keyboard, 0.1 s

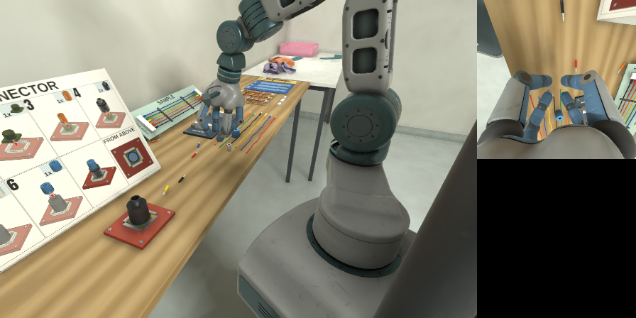R -55 312 679, -20 97 11, -30 -17 94, 29, tips 0 -24 157, 24 0 157, 0 24 158, -25 0 158. Base. Camera 405, 1 51 86, 100 -1 0

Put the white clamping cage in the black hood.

> d9 f8 w14 k1 q3 l3 x1
